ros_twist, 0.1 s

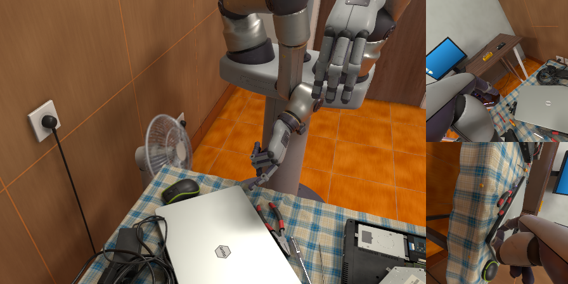R 385 4 58, 35 -77 -53, 84 51 -18, 0, tips 36 86 104, 29 124 132, 6 28 83, -11 24 77. L 503 202 427, 0 0 -100, -100 -4 0, 106, tips 17 12 136, 28 -115 137, 5 -116 138, -18 -116 134. Camera 1082 288 703, -70 -39 -60, -48 88 -2

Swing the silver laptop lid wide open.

right_twist: {linear: {x: -0.001, y: 0.000, z: -0.006}, angular: {x: -0.03, y: -0.03, z: 0.02}}
right_gripper: {position: 0.000}
right_thumb: {thumb_x: 0.000, thumb_y: 0.000, thumb_z: 0.000}
right_index: {index_x: 0.000, index_y: 0.000, index_z: 0.000}
right_middle: {middle_x: 0.000, middle_y: 0.000, middle_z: 0.000}
right_ring: {ring_x: 0.000, ring_y: 0.000, ring_z: 0.000}
left_twist: {linear: {x: 0.000, y: 0.000, z: 0.000}, angular: {x: 0.00, y: 0.00, z: 0.00}}
left_gripper: {position: 0.106}
left_thumb: {thumb_x: 0.000, thumb_y: 0.000, thumb_z: 0.000}
left_index: {index_x: 0.000, index_y: 0.000, index_z: 0.000}
left_middle: {middle_x: 0.000, middle_y: 0.000, middle_z: 0.000}
left_ring: {ring_x: 0.000, ring_y: 0.000, ring_z: 0.000}
